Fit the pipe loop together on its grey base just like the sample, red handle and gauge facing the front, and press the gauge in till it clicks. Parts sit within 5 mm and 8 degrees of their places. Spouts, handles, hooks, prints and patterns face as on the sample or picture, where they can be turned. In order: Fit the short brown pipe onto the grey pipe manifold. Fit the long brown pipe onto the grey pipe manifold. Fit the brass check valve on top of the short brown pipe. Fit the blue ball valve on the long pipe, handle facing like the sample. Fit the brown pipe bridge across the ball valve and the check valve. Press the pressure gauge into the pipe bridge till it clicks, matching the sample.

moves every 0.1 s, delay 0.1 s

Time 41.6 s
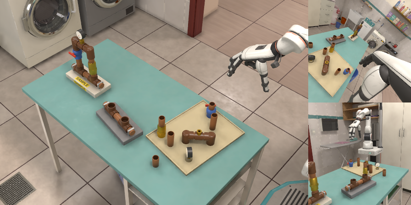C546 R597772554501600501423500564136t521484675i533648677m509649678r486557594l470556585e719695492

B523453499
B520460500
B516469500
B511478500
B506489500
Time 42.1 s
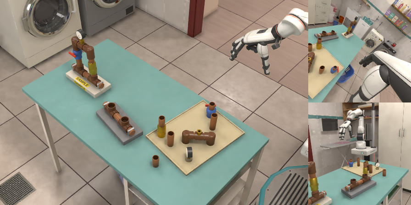C546 R603772578500600500423500564136t521484675i533648677m509649678r486557594l470556585e725695518

Ri501500500 B503495502
B505494508
B510488517
B517481526
B523474535
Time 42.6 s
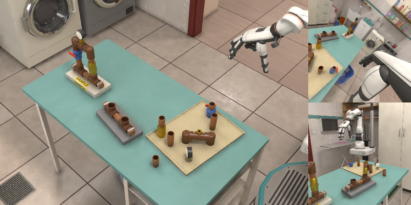C546 R601772580500600501421500561136t521484675i534648677m509649678r486557594l470556585e726695524

B529469542
B533465549
B537461555
B542457562
B545454565
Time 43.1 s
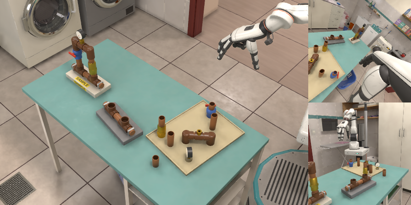C546 R590772582500600501411500546136t521484675i534648677m509649678r486557594l470556585e723695548

B547452569
B548451571
B549451572
B549451571
B548451571
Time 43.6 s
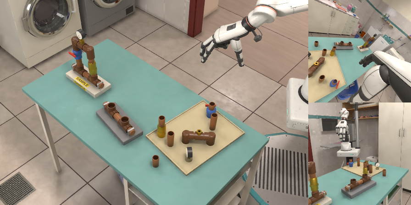C546 R571772581500600501402500521136t521484675i534648677m509649678r486557594l470556585e709695583

B545453567
B543455564
B540459559
B535463553
B531467547
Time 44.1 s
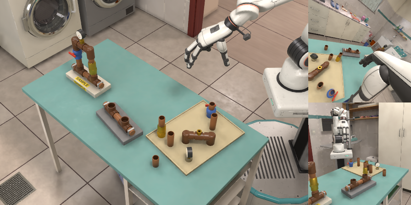C546 R555772577500600501400500496136t521484675i534648677m509649678r486557594l470556585e688695612

B526472539
B520478531
B515484523
B509490514
hold
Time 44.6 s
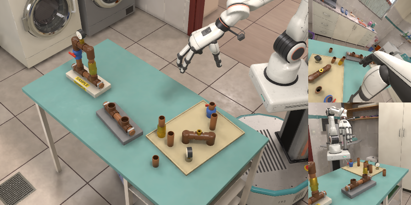C546 R548772573500600501401500484136t521484675i534648677m509649678r486557594l470556585e673695626

B500499501
B501499501
B502498503
B503497504
B503496505
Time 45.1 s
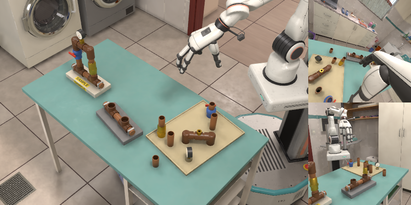C546 R548772572500600501401500483136t521484675i534648677m509649678r486557594l470556585e672695627

B504496505
B504495506
B505494507
B505494509
B506494509
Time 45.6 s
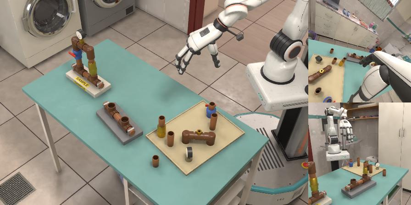C546 R546772572500600501402500481136t521484675i534648677m509649678r486557594l470556585e669695629

B506493509
B506493510
B506492511
B507492511
B507492510
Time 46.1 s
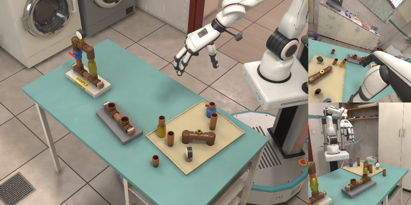C546 R544772570500600501403500477136t521484675i534648677m509649678r486557594l470556585e665695632

B507492511
B507492511
B507492511
B507492511
B507493510
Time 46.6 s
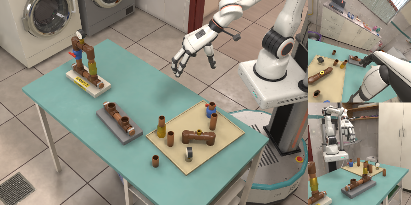C546 R542772568500600501404500473136t521484675i534648677m509649678r486557594l470556585e660695635

B506493509
B506493509
B506494509
B505495508
B504495508
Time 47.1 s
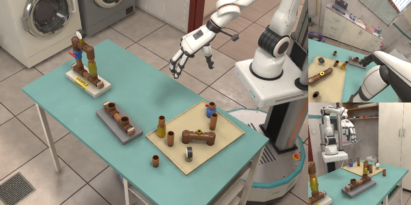C546 R540772567500600501405500470136t521484675i534648677m509649678r486557594l470556585e656695638

B504495507
B504495505
B503496504
B502498504
B501499503
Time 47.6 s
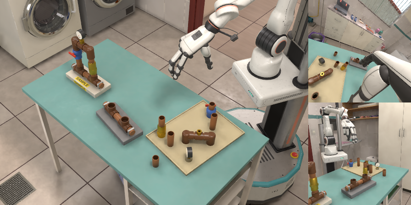C546 R539772566500600501405500468136t521484675i534648677m509649678r486557594l470556585e653695640

B501499501
hold
hold
B500500501
B501499501
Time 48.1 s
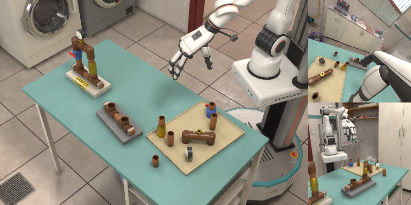C546 R539772566500600501406500467136t521484675i534648677m509649678r486557594l470556585e652695640

B501499502
B501499502
B501498502
B502498502
B502498503
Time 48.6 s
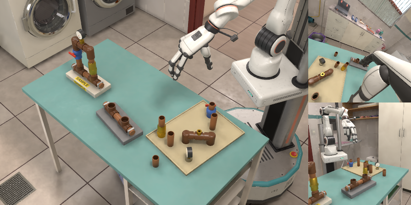C546 R539772565500600501406500467136t521484675i534648677m509649678r486557594l470556585e652695640

B502498503
B502497503
B502497504
B503497504
B503497504
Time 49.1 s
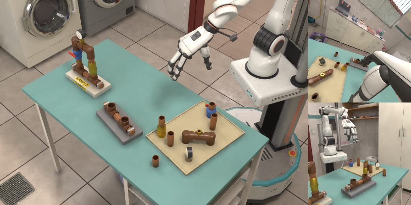C546 R538772565500600501406500465136t521484675i534648677m509649678r486557594l470556585e650695641

B503497504
B503497505
B503496505
B503496505
B503496505
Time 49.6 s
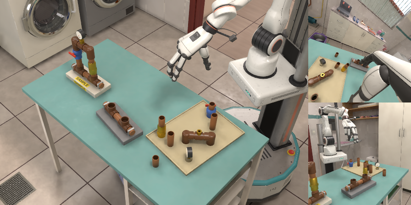C546 R537772564500600501407500464136t521484675i534648677m509649678r486557594l470556585e648695642

B503496506
B500501499
hold
hold
hold
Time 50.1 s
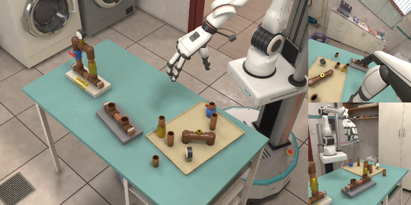C546 R537772563500600501407500463136t521484675i534648677m509649678r486557594l470556585e647695643

hold
hold
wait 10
B499501499
B498503496
B496504494
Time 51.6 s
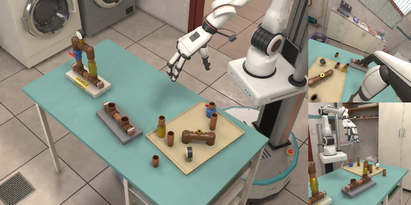C546 R537772564500600501407500463136t521484675i534648677m509649678r486557594l470556585e647695643

B497504495
R500500500t500502501i500495501m500498500 B501499501
R496504495t500507501i500489501m500492500
R492509490500501500500t500511501i500486500m500488500
R488515480500503500500t500513501i500489500m500488500
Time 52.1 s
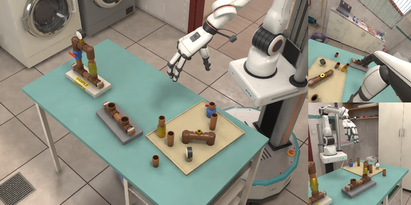C546 R536773563500600501407500464135t521487676i534642678m509646678r486557594l470556585e647694642

R484521472500506500500t500512500i500489500m500488500
R480526466500508500500t500512500i500487500m500488500
R479527464499509500500t500511500i500488500m500488500
R479527463499510501500t500512500i500488500m500488500
R479527463499510501500t500511500i500488500m500488500
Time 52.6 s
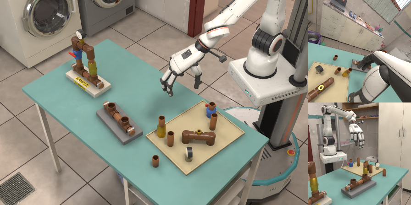C546 R527784548501600501403501475095t521507677i534621678m509626678r486557594l470556585e631693628

R479527463499510501500t500510500i500488500m500488500
R479527464499510501500t500510500i500495500m500488500
R479527464499510502500t500510500i500495500m500495500
R479526464499509502500t500508500m500495500
R479527463499510501500t500503500m500497500
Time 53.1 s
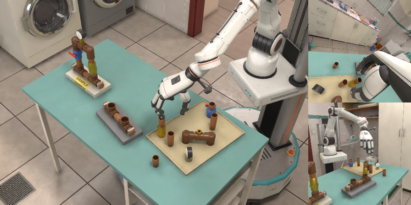C546 R515800527501600501400501494062t521524677i534607678m509608678r486557594l470556585e612700607

R479527463499510501500i500499500m500499500
R479528464499510501500t500508499i499495499m500496499r500500497l500500498
R479529465499509501500t500502500i500499500m500499500r499500500l500500499
R482529469499507501500t500507499i500497500m500495499r500500498l500500498
R485528474499505501500t500497500i500502500m500501500r500500501l500500501
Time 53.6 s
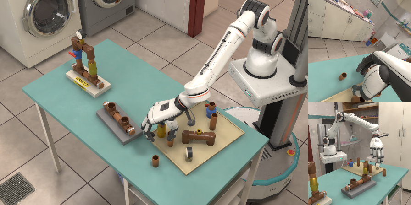C546 R503815507501600501401501512049t522532676i533602678m509603677r486557593l470556584e597718584

R490523484i500502500
R495517493
R498508499
R500501501
hold
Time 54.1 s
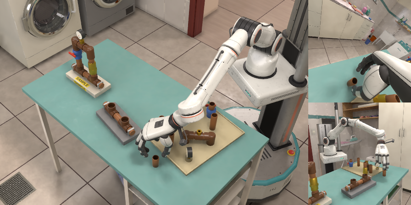C546 R498827499501600500401501517053t521529676i534604678m509604677r486557593l469556584e592729576

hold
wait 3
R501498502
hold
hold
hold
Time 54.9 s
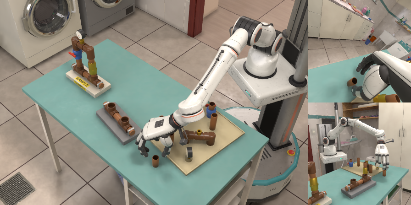C546 R499827499500600500401500517054t521529676i534604678m509604677r486557593l469556584e592729576

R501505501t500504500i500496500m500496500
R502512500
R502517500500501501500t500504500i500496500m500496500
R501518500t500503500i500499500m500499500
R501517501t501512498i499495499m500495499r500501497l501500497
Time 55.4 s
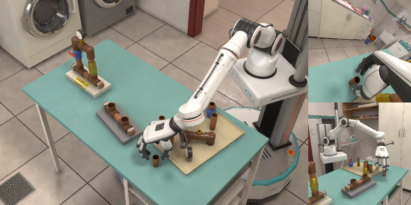C546 R499833498500600500402500517045t522533676i534600678m509600677r486557593l469556584e592730575

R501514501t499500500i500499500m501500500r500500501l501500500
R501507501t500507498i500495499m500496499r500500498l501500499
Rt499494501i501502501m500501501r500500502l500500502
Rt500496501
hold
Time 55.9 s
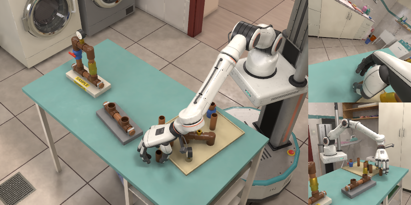C546 R499838498499600500402499517038t521538676i534597678m509597677r486557593l470556584e591733573

R500498502t500496501i500503500m500504500
R500492502t500494500i500505500m500506500
R501484502i500505500
R502478504
R502477507
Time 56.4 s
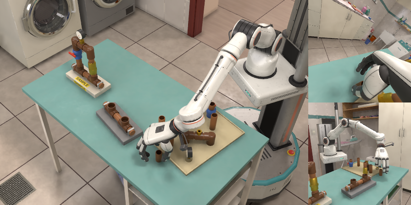C546 R499834499499600500402499517053t521529676i534604678m509604678r486557594l470556585e591731574

R503479513500499499500
R504483518
R504491518
R504497515
R502500509
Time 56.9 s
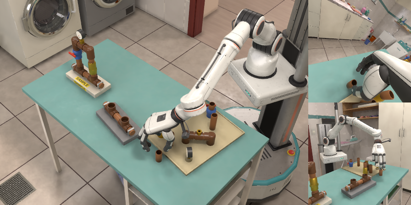C546 R501826506500600500401500516054t521529676i534604678m509604678r486557594l470556585e594723580

hold
hold
hold
R503505497t500504500i500496500m500497500
R505512495t500505500i500494500m500495500
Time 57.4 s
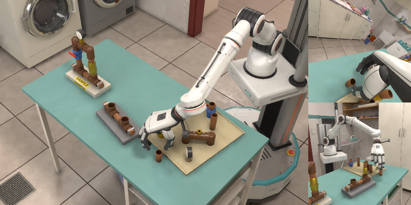C546 R501826507500600500401500516054t521529676i534604678m509604678r486557594l470556585e595722581

R505518496
R503520499500501500500t501507499i499497499m500497499r500500499l500500499
R501519500t500501500i499500500m500499500r499500500l501500500
R500515500t500504499i500497499m500498499r500500499l501500499
R501508501t500509498i500494499m500494499r500500496l501500496
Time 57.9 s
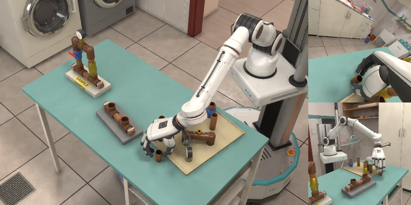C546 R502837505501600500402500517041t522536676i533598678m509599677r486557594l470556584e593726578

Rt500498500i500501500m500500501r500500501l500500501
Rt500495501m500502501r500500502l500500502
hold
Rt500500501i500498500m500497500
R500498501t500507500i500492500m500491500
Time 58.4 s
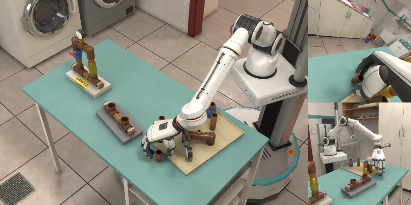C546 R503838505500600500402500517042t521535676i533598678m509598678r486557594l470556585e593727577

R500497502t500511500i500489500m500488500
Rt500511500i500489500m500490500
Rt500508500i500496500m500495500
Rt500499500m500498499
Rt500510497i499496499m500493497r500500498l500500498
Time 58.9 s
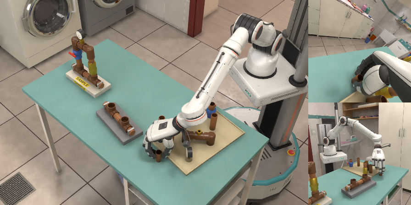C546 R502837505500600500402500517022t522544677i533587678m509588679r486557594l470556585e593727577

Rt502522492i499490496m499487494r500500496l501500496
Rt503532489i498486495m499484493r500500496
Rt502530489r500500496l501501496
Ri498486496m499483493r500500496l501501496
Rr500500496
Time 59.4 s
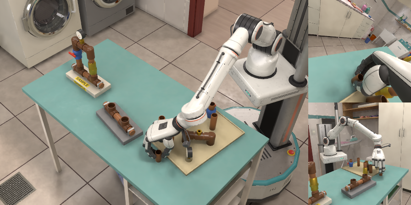C546 R503838505500600500402500517019t523546676i534585677m508587678r486557589l470556580e593727577

Ri497485495r500501496l500501497
R500498501r499501496l500501497
R500492501
R499485502r499501496l500501497
R496474506
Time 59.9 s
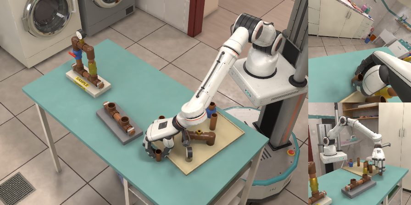C546 R502836505500600500402500517019t523546676i533585678m508586678r486558583l470558575e593726578

R491468512500502500500
R483466520501506500500t501529490r500502498l500501499
R475468528501509500500
R469473534501511500500
R467479537501512501500
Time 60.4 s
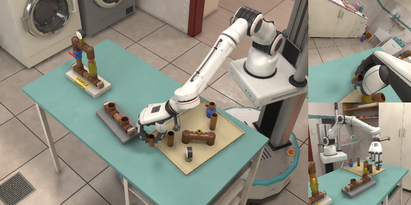C546 R493819515500600501404500527019t523546676i533585678m508586678r486560580l469560573e593722583

R467484537501512501500t500528490i498486495m500484493r500501499
R466484538501512501500
R466485538501512500500
R466487538501511500500
R470493534501509501500
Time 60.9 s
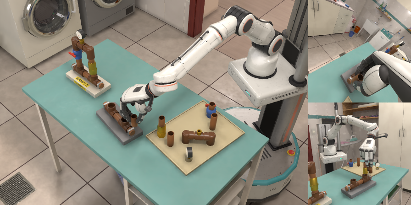C546 R474811535500600502412499548019t522546676i533585678m508586678r486561579l469560572e585724588

R474497530501506501500
R483504520
R491509512
R498507504
R500501501500501501500t499527490m500485493
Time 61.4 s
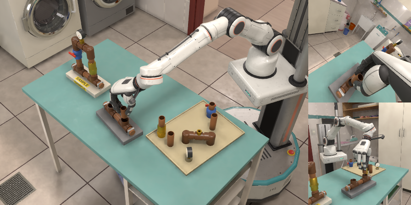C546 R464812547500600502416499554019t522546676i533585678m508586678r486561579l469560572e578729591

hold
R501499501
hold
Rt500529490m500484493
R501501501
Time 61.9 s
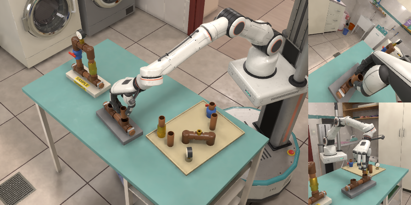C546 R464812546499600503417498555019t521545676i533585677m508586678r486561579l469560572e578729590

R503505500500500501500
R503508499
R502508499499500501500
R501508500
R501508502t500528490i498487495
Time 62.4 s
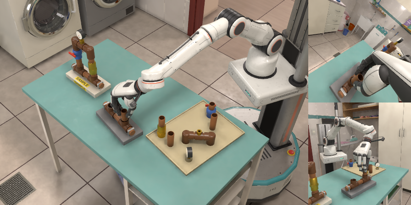C546 R465816546498600502417497555019t521545676i533585677m509587678r486561579l469560572e578729590

R501508502
R502512502
R502515502t501529490
R502517502
R502519502t504530489
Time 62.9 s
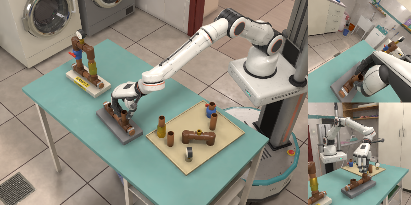C546 R465818546497600501417497555019t521545676i534584677m509586678r486561579l469560572e578729590

R503521502
R503520502
hold
R503514502
hold
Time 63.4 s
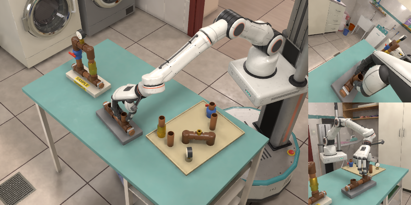C546 R465822546497600501417497555018t523546675i534585677m509587678r486561579l469560572e577730590

hold
hold
hold
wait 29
R502506502t501522493i498490497m499488495
R501502501t500508498i499496499m500496499
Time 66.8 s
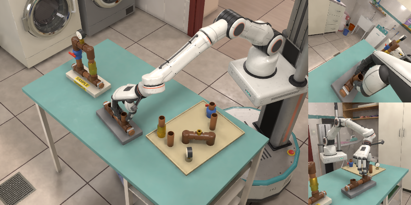C546 R465822546497600501417497555019t523546675i534585677m509587678r486561579l469560572e577730590

R501501501t500499500i500501500m500501500
R501499501t500499500i500501500
R501495502t500499500i500502500m500502500
R502489501t500498500i500502500m500502500
R504481501t500495500i500506500m500507500r500499502l500499502
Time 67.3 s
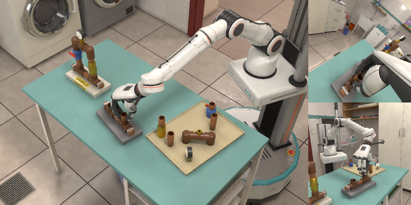C546 R465820546498600502417498555024t523543676i534588678m509589678r486561579l469560572e577730590

R510476501t499488500i500514500m500512500r500496504l500500504
R523474502500499500500t499487501i500518500m500513500r500497509l500498505
R537476503i499511500r500499506l501497508
R547482503t499496500i499503500r500500504
R551491503500499499500i500498500r500500503l501498504
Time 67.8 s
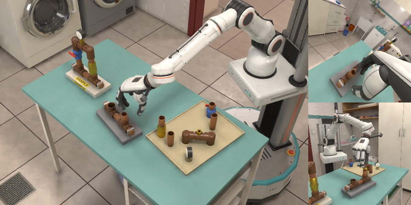C546 R477808546497600501416497554054t522529677i534606678m509604678r486557587l469556580e586720593

R552498503i500498500r500500503l501500502
R551500504r500500503l501500502
R553501504500499498500r500500503
R553501503r500500503
R553501503500499498500l500500501
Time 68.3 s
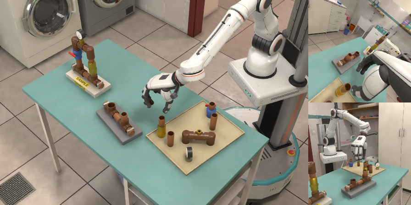C546 R505807547497600500415498553054t521529676i534604678m509604678r486557592l470556584e603705601

R553501503
R553501503501499498500
R552501503
R553501503500499498500
R553502503
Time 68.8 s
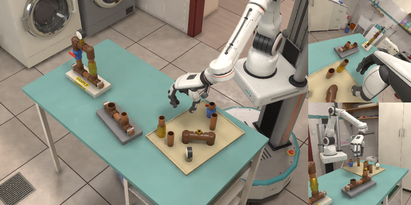C546 R533808548498600501414498551054t521529676i534604678m509604678r486557594l470556585e618698609

R552502504500499498500
R551504503
R548507503500499498500
R542511502
R528513502
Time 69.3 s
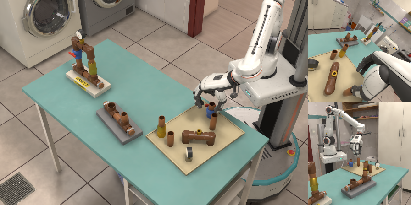C546 R560811549498600500413499550054t521529676i534604678m509604678r486557594l470556585e628695618

R513513502
R504509501
hold
hold
hold
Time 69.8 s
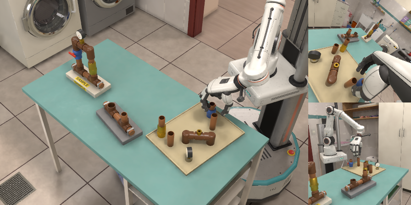C546 R566815549500600500413499550054t521529676i534604678m509604678r486557594l470556585e629695617

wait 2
R500500501
hold
R500500501
R500500501
hold
R500501501t500502500i500498500m500497500
R500507501t500504500i500496500m500495500
R500513500m500495500
